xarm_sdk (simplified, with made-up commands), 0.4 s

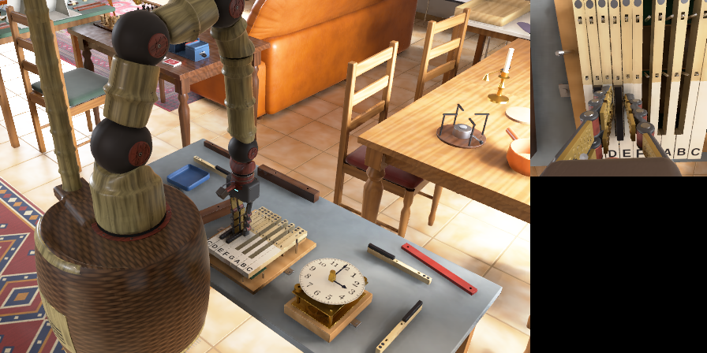R 407 68 65, -1 1 -100, 14 -99 -1, 18. Base. Camera -385 -969 1095, 54 64 -54, 77 -64 2
arm.set_servo_cartesian([406.6, 68.0, 64.7, -179.6, 0.4, 8.3])
arm.set_gripper_position(113)
base.move(0.0, 0.0, 0.0)

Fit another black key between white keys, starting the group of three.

arm.set_servo_cartesian([410.0, 73.7, 87.1, -179.6, 0.4, 8.3])
base.move(0.1, 0.0, 0.0)
